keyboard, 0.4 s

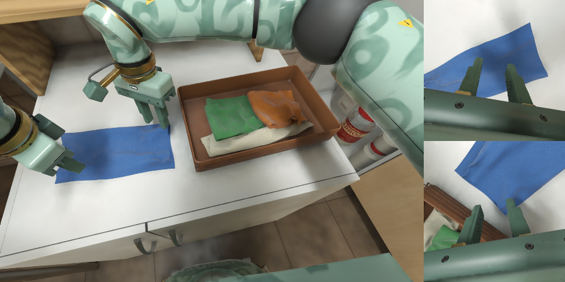R -129 364 266, 3 99 -15, -91 9 41, 35. L -289 360 159, -2 99 11, -86 -8 51, 35. Base. Head -8 60. Camera 440, 0 87 50, 100 0 0

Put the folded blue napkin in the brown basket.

R> a4 r2 w15 k4 q14 j2 L> d35 r4 s2 i4 q13 l2
